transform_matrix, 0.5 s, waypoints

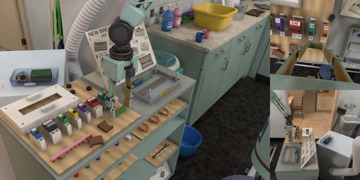R 645 439 881, 0 0 -100, 1 -100 0, 86. Base. Camera 84 1038 1511, 52 -65 -55, -75 -65 6
matrix: 1.000 0.007 0.001 0.645 0.007 -1.000 -0.001 0.439 0.001 0.001 -1.000 0.881; gripper: 0.086
base: 0.000 0.000 0.000

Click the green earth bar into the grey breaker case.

matrix: 1.000 0.015 0.001 0.645 0.015 -1.000 0.001 0.439 0.001 -0.001 -1.000 0.882; gripper: 0.055
base: 0.000 -0.001 0.000
